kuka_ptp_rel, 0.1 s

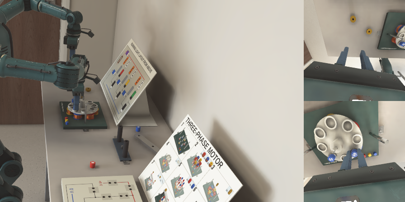R joints 88 20 -99 97 87 -81 79, 428 -28 69, 0 0 -100, -1 -100 0, 18. L joints 113 58 -111 107 101 -86 34, 439 281 177, 0 0 -100, -21 -98 0, 37. Torso joints 345. Base. Camera 188 -1735 896, 30 86 -41, 95 -27 13

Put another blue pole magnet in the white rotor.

R: PTP_REL {A1 -0.01, A2 0.07, A3 -0.03, A4 0.25, A5 -0.14, A6 0.09, A7 0.22}
R: GRIP(33.1)
